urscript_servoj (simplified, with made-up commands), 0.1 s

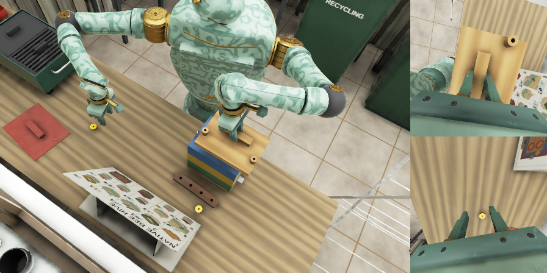R joints 102 79 -89 125 124 -111 -4, 412 -361 146, 1 -3 -100, 100 -8 1, 47. L joints 127 27 -87 107 -128 142 96, 451 128 315, 9 25 -97, 94 -34 0, 25. Torso joints 226. Base. Camera 940 78 1175, -47 -5 -88, -22 97 7
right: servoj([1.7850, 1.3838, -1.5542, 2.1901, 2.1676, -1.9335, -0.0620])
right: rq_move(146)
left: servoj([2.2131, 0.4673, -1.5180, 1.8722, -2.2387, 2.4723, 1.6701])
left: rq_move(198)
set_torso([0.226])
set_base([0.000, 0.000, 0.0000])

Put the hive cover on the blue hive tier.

right: servoj([1.7423, 1.4455, -1.5683, 2.0648, 2.1018, -1.9070, -0.1911])
left: servoj([2.1850, 0.4120, -1.4828, 1.9138, -2.2133, 2.4664, 1.7806])
left: rq_move(255)
set_torso([0.228])
set_base([0.000, 0.000, -0.0002])
